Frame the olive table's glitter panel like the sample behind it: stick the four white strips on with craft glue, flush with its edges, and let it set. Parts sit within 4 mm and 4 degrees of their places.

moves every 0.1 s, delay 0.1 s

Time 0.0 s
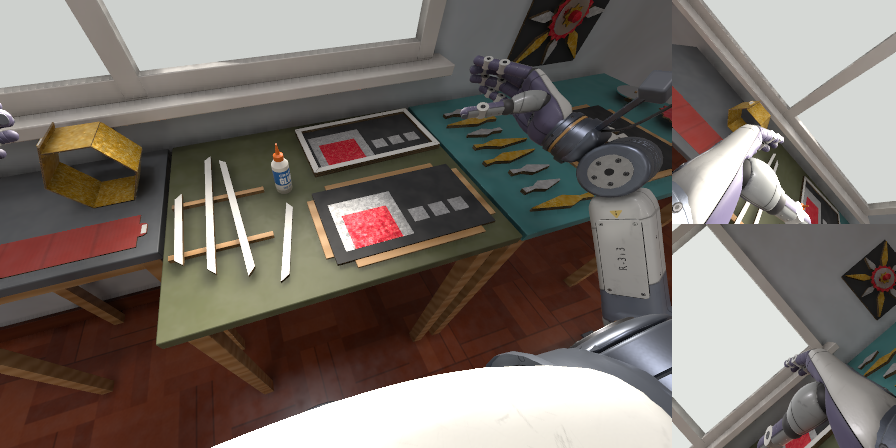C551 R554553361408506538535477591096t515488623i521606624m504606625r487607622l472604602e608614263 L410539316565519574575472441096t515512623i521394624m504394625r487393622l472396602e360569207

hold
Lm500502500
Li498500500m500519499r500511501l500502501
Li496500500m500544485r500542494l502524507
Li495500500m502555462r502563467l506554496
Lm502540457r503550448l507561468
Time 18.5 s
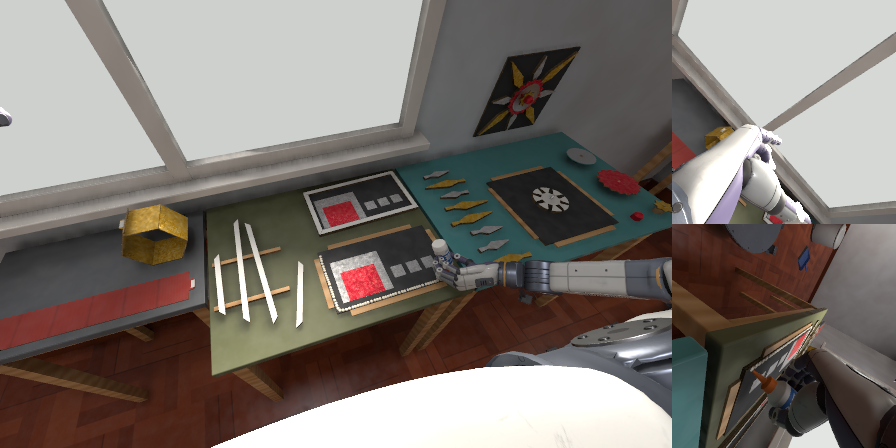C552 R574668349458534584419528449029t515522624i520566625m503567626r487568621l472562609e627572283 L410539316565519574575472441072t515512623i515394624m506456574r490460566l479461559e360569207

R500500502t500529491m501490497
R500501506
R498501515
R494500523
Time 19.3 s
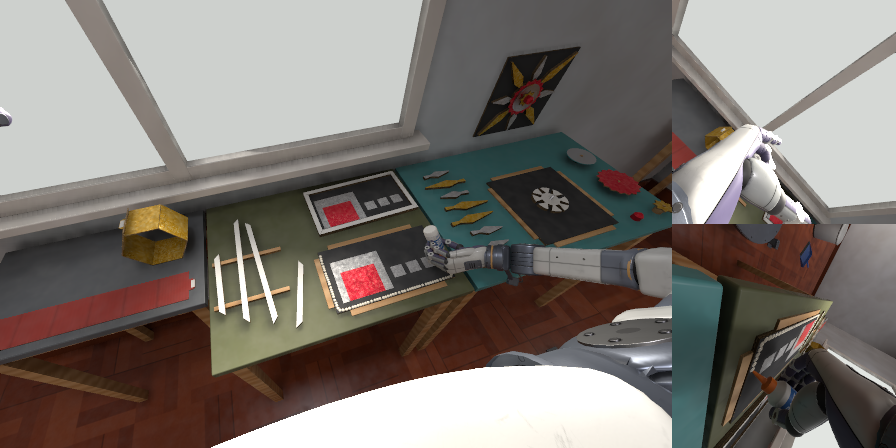C551 R570668365458534584419528449029t514522624i520566625m504567626r487568621l472562609e622580288 L410539316565519574575472441072t515512623i515394624m506456574r490460566l479461559e360568207

R486499544
R486499544
R486500543
R486500542e472513527
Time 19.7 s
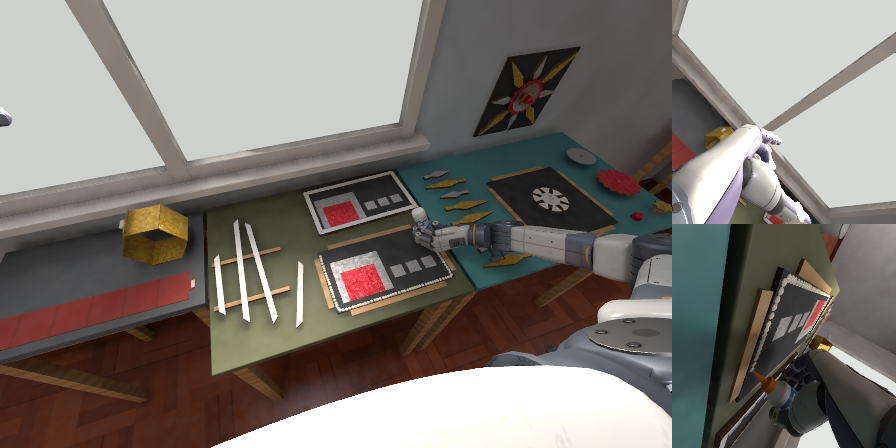C551 R564668382458534584419528449029t514522624i520566625m504567626r487568621l472562609e614587297 L410539316565519574575472441072t515512623i515394624m506456574r490460566l479461559e360568207

R488500534
R489499525
R485500510
R478500499
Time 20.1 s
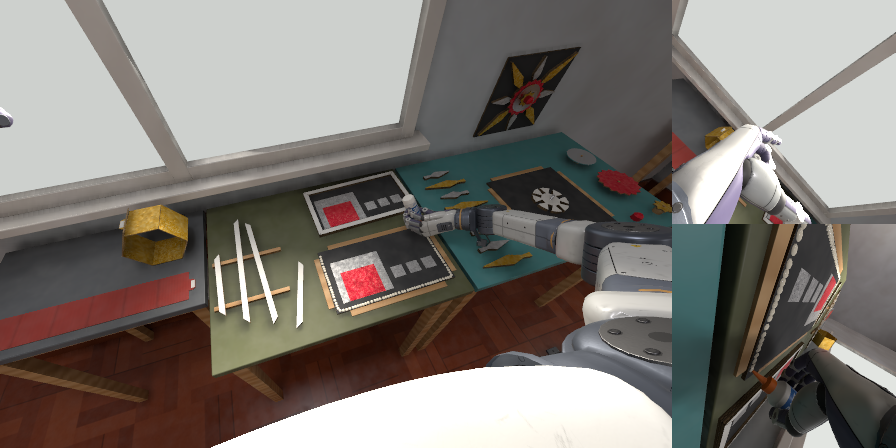C552 R560669393459534584419528449029t514522624i520566625m504567626r487568621l472562609e606590304 L410539316565519574575472441072t515512623i515394624m506456574r490460566l479461559e360569206

R468500491
R461499488
R456499485
R455500485
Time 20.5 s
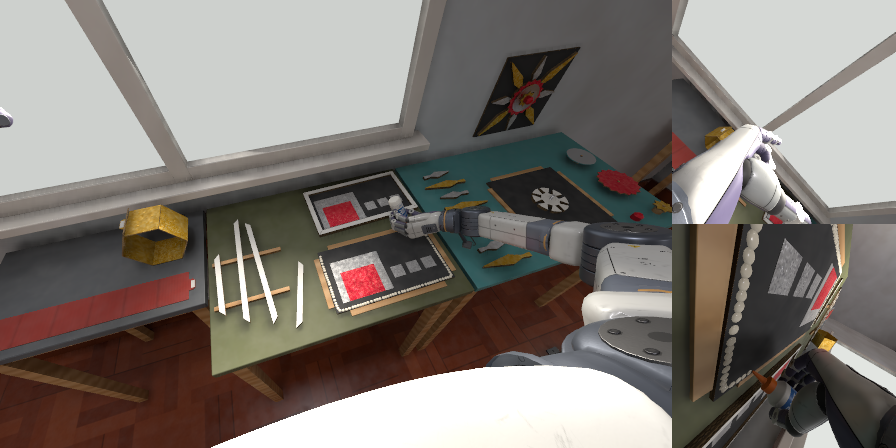C552 R546669389459534584419528449029t514522624i520566625m504567626r487568621l472562609e606590303 L410539316565519574575472441072t515512623i515394624m506456574r490460566l479461559e360569207

R455500485t502528491
R455499486
R456499485
R456500485
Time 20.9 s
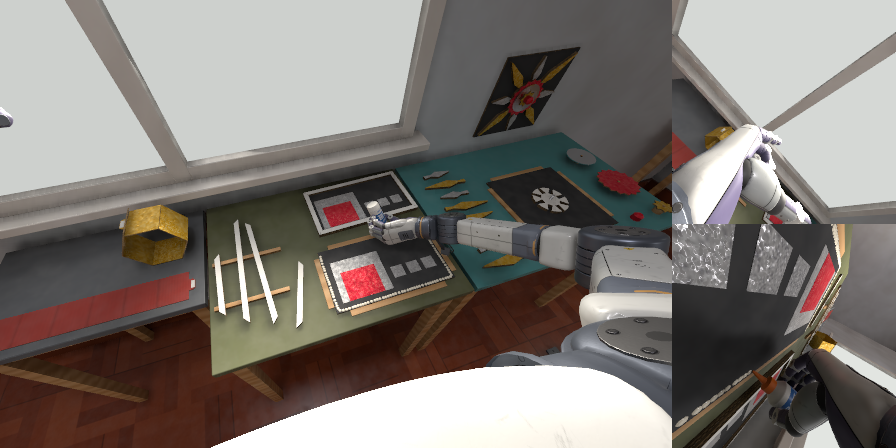C552 R529668384459534585419528449029t515522624i520567625m504567626r487568621l472562609e605592304 L410539316565519574575472441072t515512623i515394624m506456574r490460566l479461559e360569207

R455500485
R455500486
R456500486
R456500486
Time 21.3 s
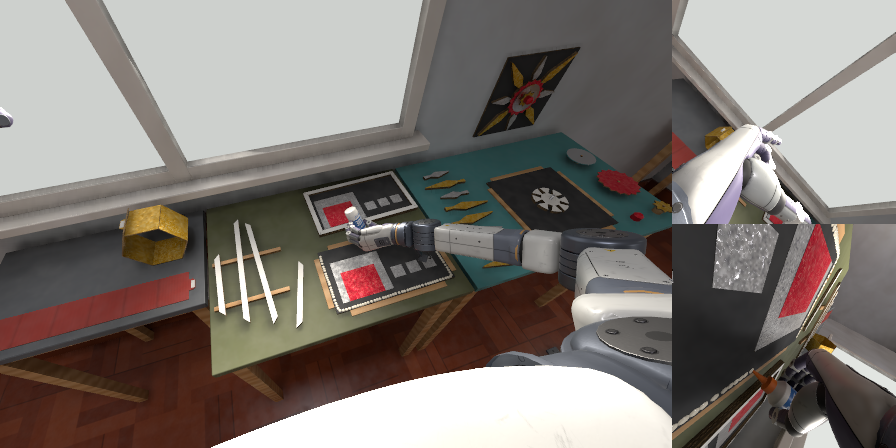C551 R512669378459534585419528449029t515522624i520566625m504567626r487568621l472562609e600596305 L410539316565519574575472441072t515512623i515394624m506456574r490460566l479461559e360569207

R455500485
R456500485
R456499485
R457499486
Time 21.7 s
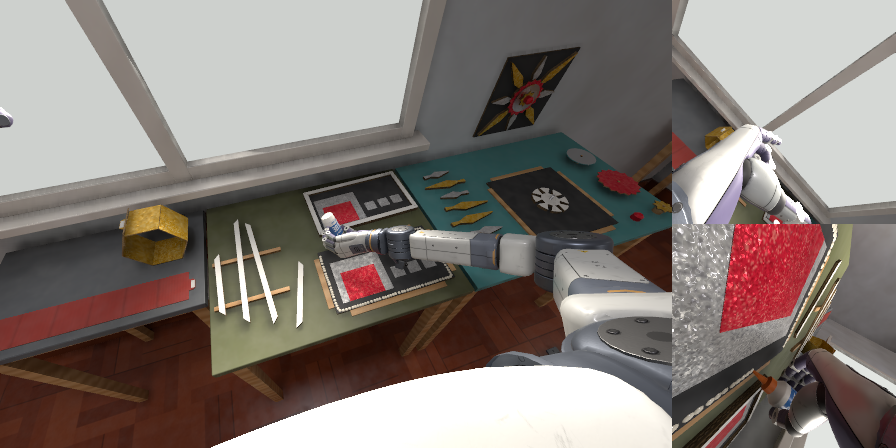C551 R495669373459534585419528449029t515522624i520566625m504567626r487568621l472562609e593600308 L410539316565519574575472441072t515512623i515394624m506456574r490460566l479461559e360569207

R458499487
R462500488
R473500491
R484500494
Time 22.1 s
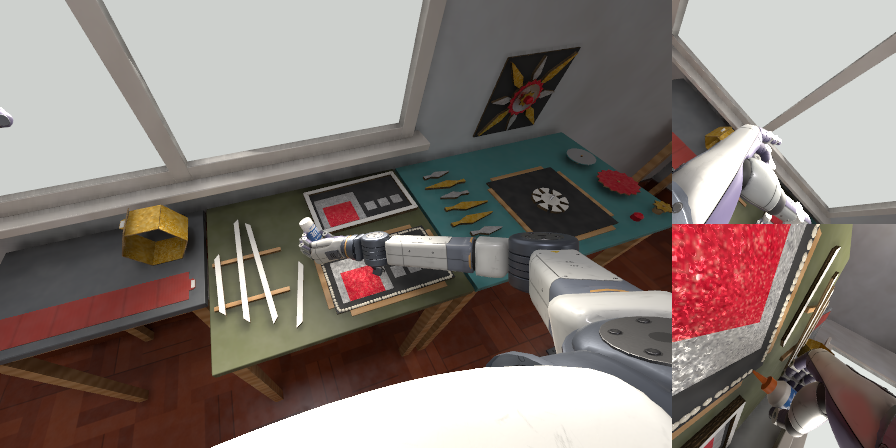C552 R480668368459534584419528449029t515522624i520567625m504567626r487568621l472562609e585604310 L410539316565519574575472441072t515512623i515394624m506456574r490460566l479461559e360569207

R494500498
hold
hold
hold
R500497500 L502505501501502502500t500495501i500505501
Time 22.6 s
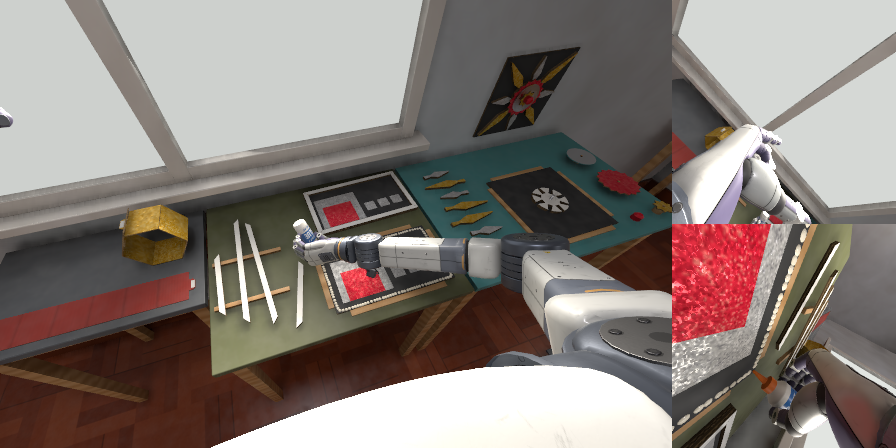C552 R479669368459534584419528449029t515522624i520567625m504567626r487568621l472562609e583605310 L410539316565519574575472441072t515512623i515394624m506456574r490460566l479461559e360569207

R501493500499500501500 L505510502502504505500t500488501i500511501
R503486500496501503500 L509520503504507509500t500487501i500514501
R506480501493503506500 L513527504506511513500t500489498i500514493
R509475502488505510500 L517538505508515517500t500490492i500513486
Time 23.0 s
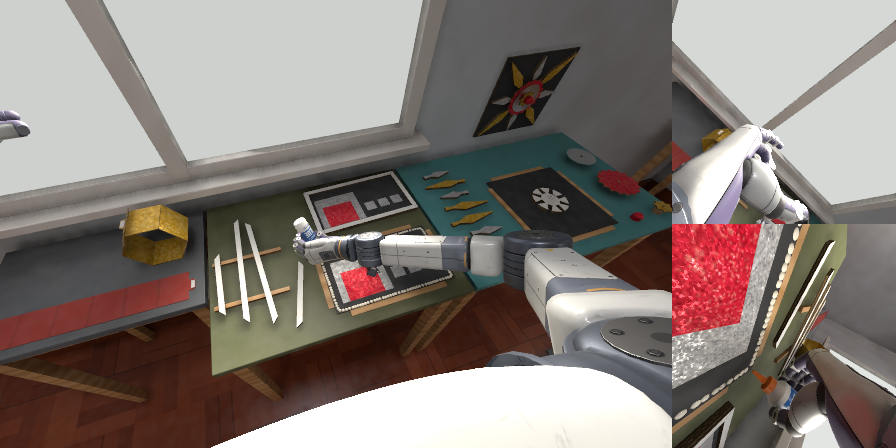C552 R479665368459536584418525449029t515522624i520567625m504567626r487568621l472562609e586602311 L412544317568521570573480435053t515500624i515408625m506456574r490460566l479461559e361575206

R513474503483507514500 L520544506509517520500t500487484i500512483
R517476504478509518500 L523549507510518522500t501490485i501510489
R521481504475510520500 L524550507511519523500t501489490i501510496
R523486504473510521500 L524550508511520523500t501489496i501505500
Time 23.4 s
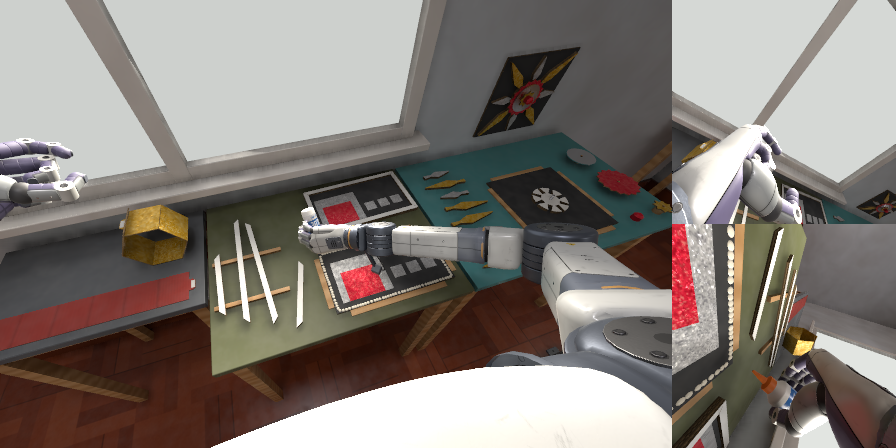C551 R485657369459547578411496455029t515522624i520567625m504567626r487568621l472562609e593598309 L420562319575533557558507419029t516485609i516425608m506456574r490460566l479461559e365584203

R523491505473511522500e516496491 L523550508510519523500i501505500
R523494505472511522500e514498491 L524550508510519524500t500498500
R523495505472511522500e513499490 L525551507511520524500
R524495505473511522500e512498491 L524550507511520524500t500501500i500501500
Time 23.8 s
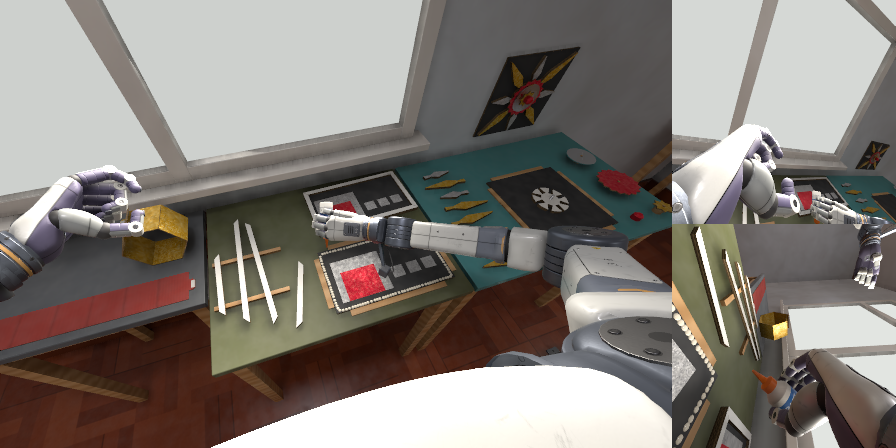C551 R493653370453561564413457476029t515522624i520567625m504567626r487568621l472562609e599596306 L430581321576549543530532410018t517476607i517431608m506456574r490460566l479461559e364582207

R524495505473512522500e510498492 L524550507511520524500t500500499i500502499
R524496505472511522500e509499492 L525551507511520524500t500495498i500506498m500500498r500500498l500500499
R523496505473511522500e509499492 L526550507511520523500t500498499i500502499m501500500r499500500l500501500
R523496505473511522500e508499492 L526551506510519523500t501494499i501505499m500500498r500499498l500500498
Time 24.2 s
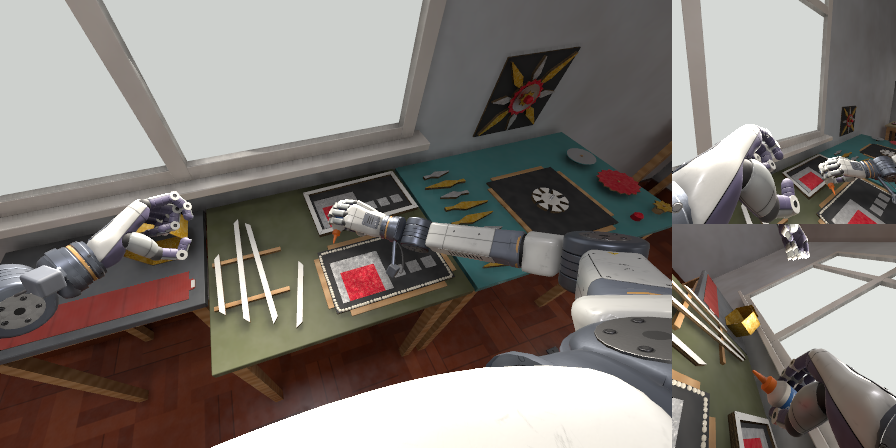C551 R502652371442566548429431509029t515522624i520567625m504567626r487568621l472562609e603596303 L439601323568566532493549413014t517475606i518435606m506456573r490460565l479461559e364586217

R524497505472511522500 L527551506511520524500t500500501i499497501m500500501r500500501l500500501
R524496505472511522500 L527551506511520524500
R524498504473511521500 L526550506511520524500t500502501
R523497504473511522500 L526550506511519524500
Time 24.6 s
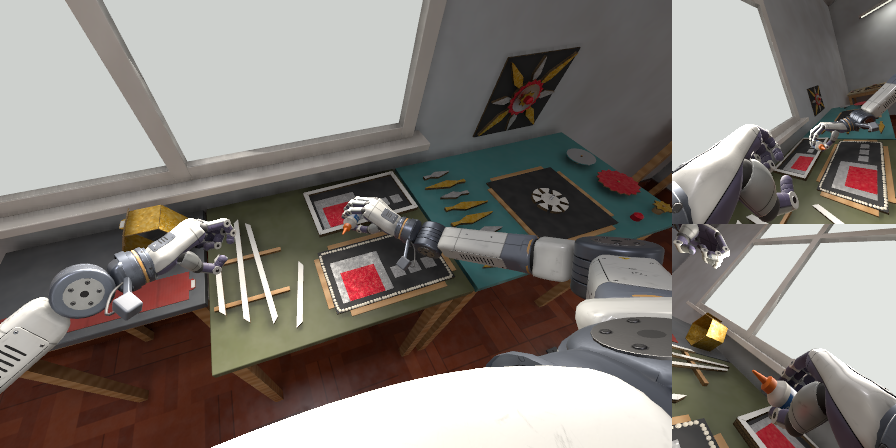C552 R511651372429562534455424546029t515522624i520566625m504567626r487568621l472562609e606595300 L448622325553581526456553427014t517474606i517433607m506457574r490460566l479461560e371598227

R523498504472511522500 L526551505511519524500
R524497504472511522500 L526550505511519523500
R524498504473511521500 L526551505511520523500
R523498503473511521500 L527551505511520524500e520513531
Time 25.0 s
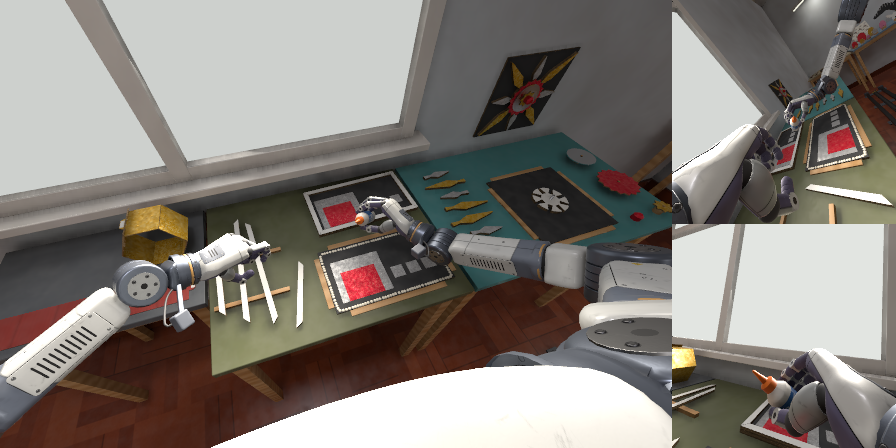C552 R519649373417550524485438577029t515522624i520566625m504567626r487568621l472562609e609594297 L458642327533590528425543450015t517474606i517432607m506457574r490460566l479461560e379606237

R523498503472511522500 L527551505510519524500
R522498503473511521500 L525550505510518523500
R522498503473511521500 L525549504510518521500
R519499502477509518500 L521543503509516518500
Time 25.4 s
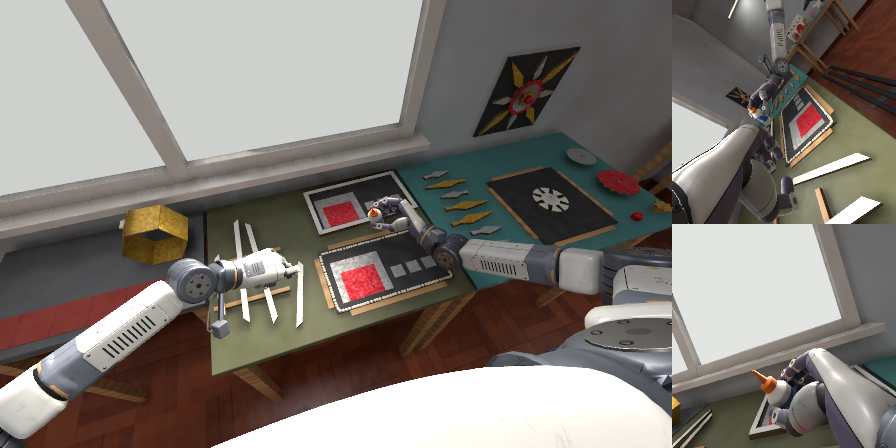C552 R528648374408533522511469594029t515522624i520566625m504567626r487568621l472562609e613592294 L467661330513593534405522476015t517474606i517432607m506457574r490460566l479461560e388610248

R516499502481508515500 L518535502507513515500
R511499501486506511500 L511525502505508511500
R507499500490504508500e504494500 L507516501503505507500
R503499500 L503508501
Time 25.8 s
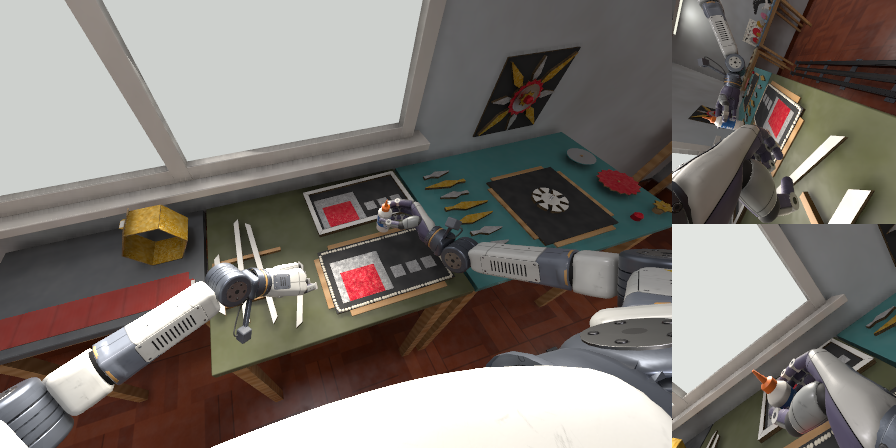C552 R533647375405520525524496597029t515522624i520566625m504567626r487568621l472562609e615590292 L473674331501591542400505493015t517474606i517432607m506457574r490460566l479461560e394613253

hold
hold
hold
L500505502
Rt502528491i500484495m501489496r500498500 L500511504
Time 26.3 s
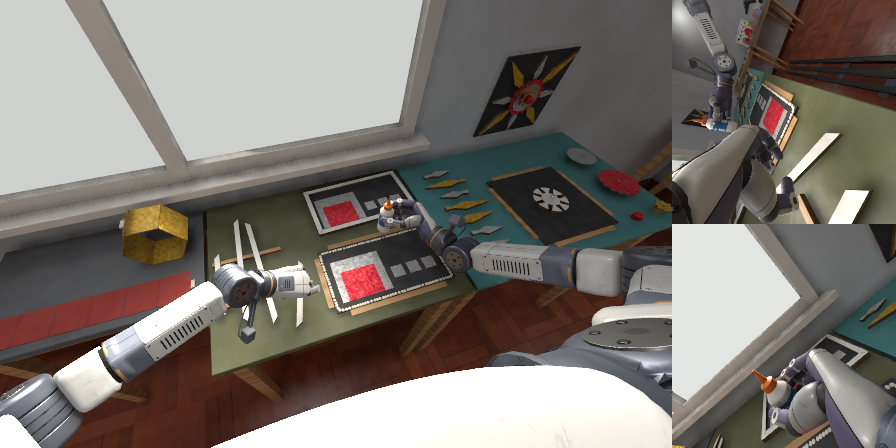C552 R534646375405518525525498597029t515522624i520566625m504567626r487568621l472562609e615589293 L473675331501591542400503494015t517474606i517432607m506457574r490460566l479461560e395613254

L501517506
L501517507t500495500i500504500
L501514506
L500509504i500505500
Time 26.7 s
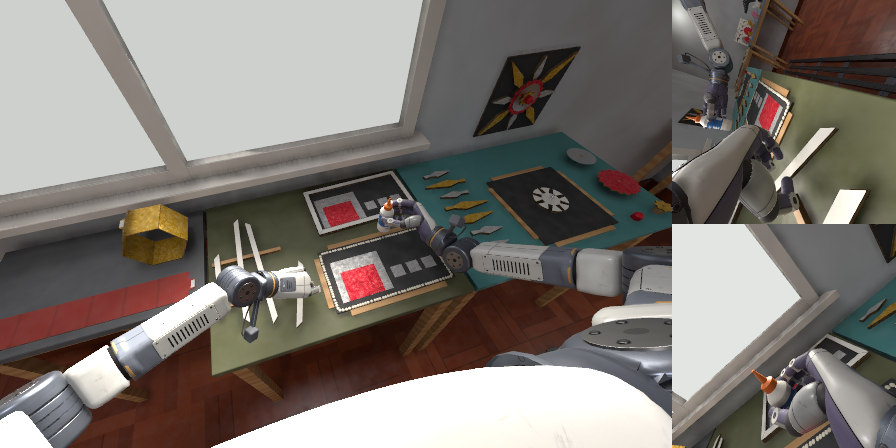C552 R534646375405519525525498597029t515522624i521566625m505567626r487568622l472562609e615589293 L473681334501591542400503494012t517472607i517434607m506457574r490460566l479461560e398615256

L500504502i500505500
Lt500498500
Lt500497500i500505500
L500502501t501496499i501505500
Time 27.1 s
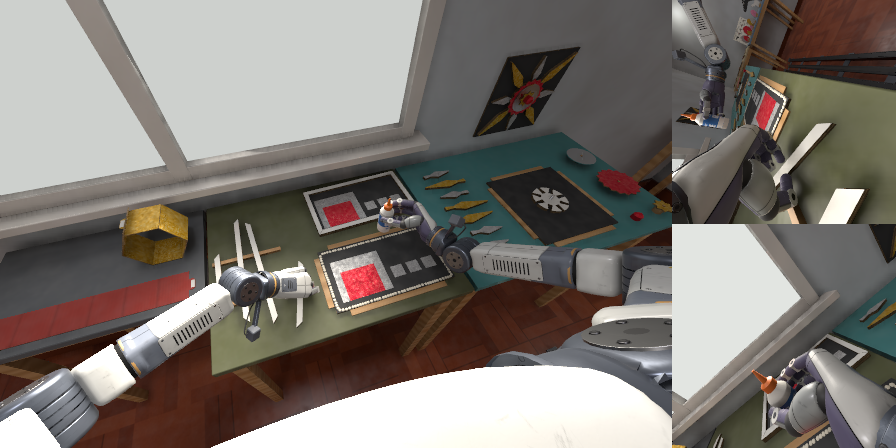C551 R534646375405519525525498597029t515522624i521566625m505567626r487568622l472562609e615589293 L473682335500591542400503494007t517470607i518439608m506457574r490460566l479461560e399615256

Lt500496499i500505500
Lt500497500i500501500
Lt500499499i500502499m500500499r500500499l500500499
Lm500500497r500500497l500500497
Rr500497499
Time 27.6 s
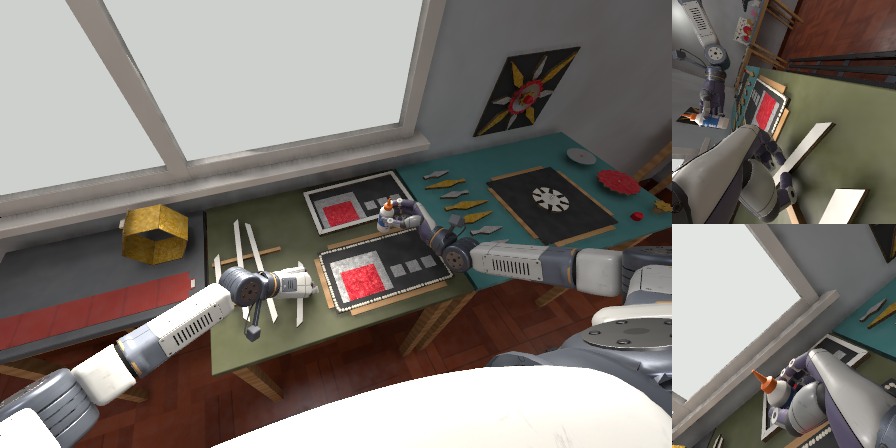C551 R534646375405519525525498597029t515522624i521566625m505567626r487568622l472562609e615589293 L474682334500591542400503494004t517468606i518442608m506456573r490460565l478461559e399615256

Lm500500497r500500497l501500497
Lm500500497r500499498l501499498
Li500501499m500500499r500500499l500499500
Lt500500501i500501500m500500502r500500501l499500501
Lt500502500i500498500m500500502l500501501
L499502501t500504501i500497500l500501501
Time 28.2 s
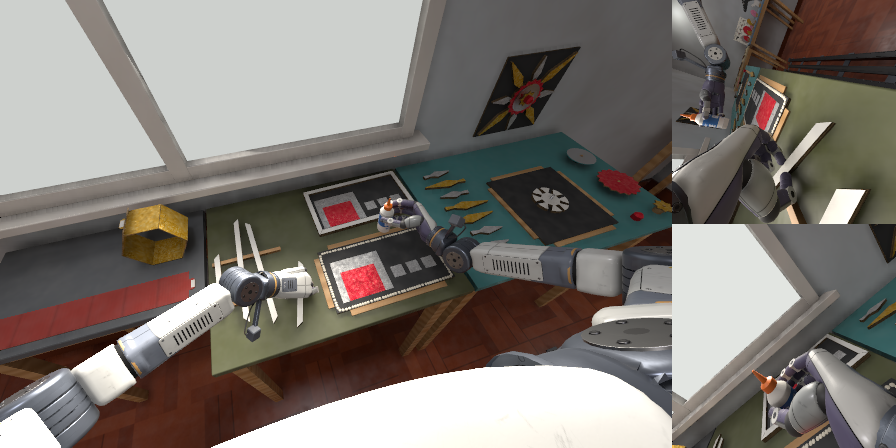C551 R534646375405519525525498597029t515522624i521566625m505567626r487568621l472562609e615589293 L474682334500591542400503494004t517468607i518441608m507457571r490460563l478461557e399615256

hold
Lt500503500
Lt500503500
hold
Lt500497501i500505500m500500503r500500503l501500502
hold
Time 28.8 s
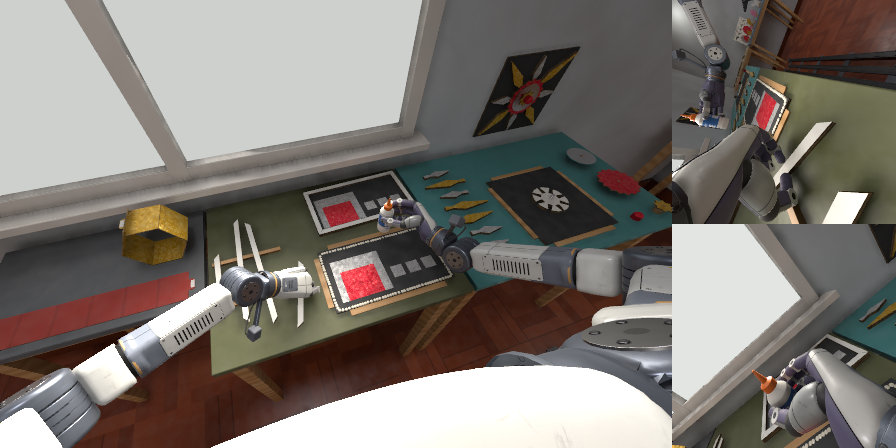C551 R534646375405518525525498597029t515522624i521566625m505567626r487568621l472562609e615589293 L474682335500591542400503494007t518469606i518439608m507456571r490460563l478461557e399615256

Li501505500
Lt500500499i500501499
Lt500499499i500502498m500500498r500500498l500499499
Li500502498m500500497r500500497l500500498
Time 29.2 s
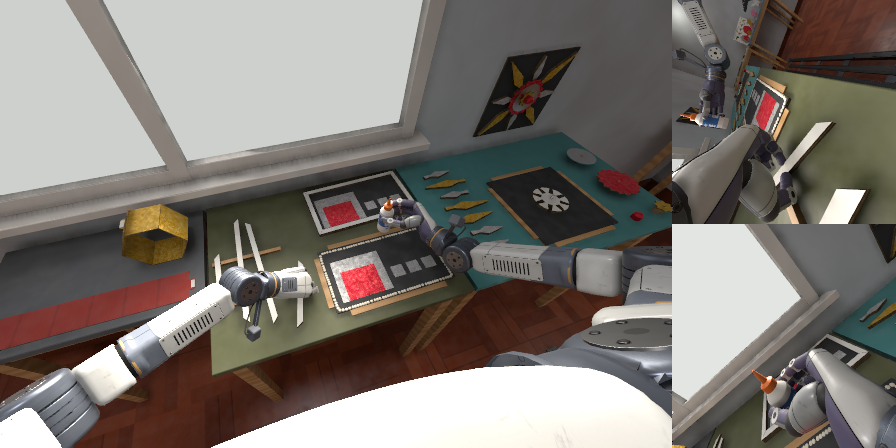C551 R534646375405519525525498597029t515522624i521566625m505567626r487568621l472562609e615589293 L474682335500591542400503494004t518468606i518442608m507457573r490460565l479461559e399615256

L499502500t500498500i501503499m500500497l500500497
Lt500498499m500500497r500500498l500500498
hold
Lm500500498r500499498l500499499
hold
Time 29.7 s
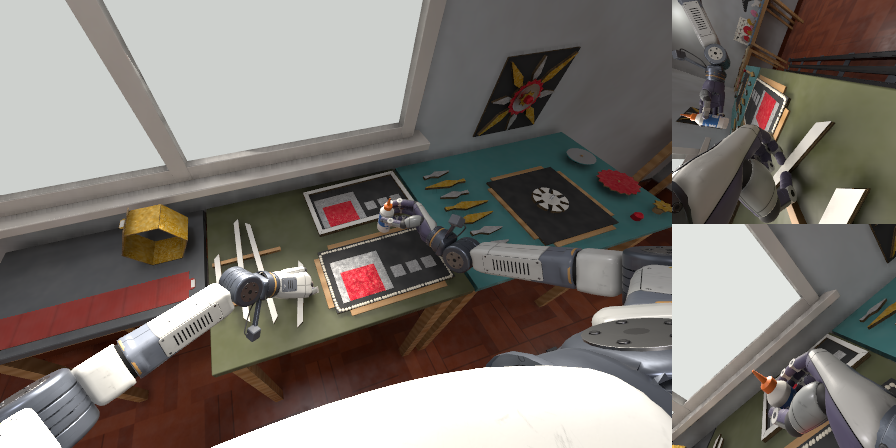C551 R534646375405519525525498597029t515522624i521566625m505567626r487568621l472562609e615589293 L474682335501591542400503494003t518467606i519442608m507456568r490459561l478460556e399615256

hold
L500500500
Rt503528491 L500497500
L503491502500499500500
L506485504500498500500
L514482506500495500500
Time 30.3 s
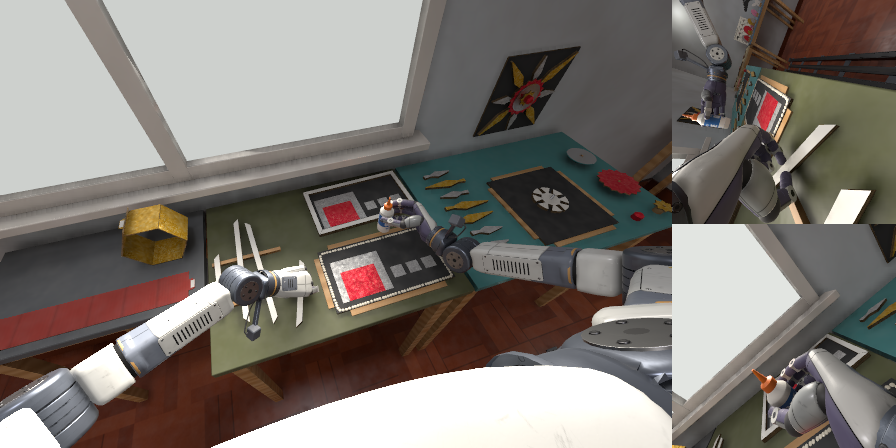C552 R534646375405519525525498597029t516522624i521567625m505567626r487568621l472562609e615589293 L475679335500591542400503493003t518467606i519442609m507456568r490459561l478460556e399615256

L521482509500493500500
L529485512499490500500
L532490514499489500500
L531496513500489500500
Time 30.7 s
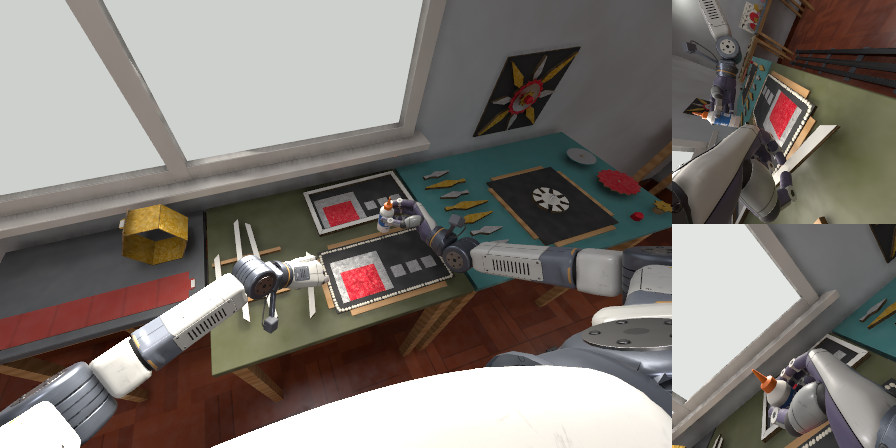C552 R534646375405519525525498597029t516522624i521567625m505567626r487568621l472562609e615589293 L484674339495591541402503481003t518467606i519442609m507456568r490459561l478460556e406618259

L527501511500491500500
L519504508500493500500
L513506506500495500500
hold
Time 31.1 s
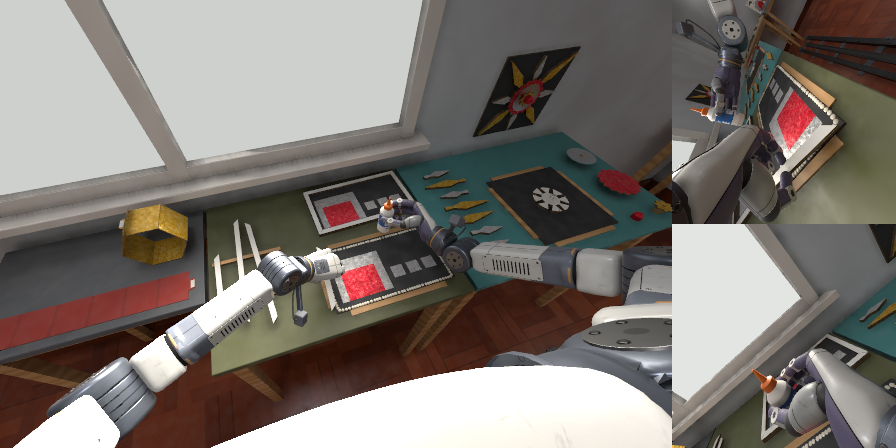C552 R534646375405519525525498597029t516522624i521567625m505567626r487568621l472562609e615589293 L492675343491591540404503471003t518467606i519442609m507456568r490459561l478460556e416621261

hold
hold
hold
L501501500498498502500
L501503500496496503500
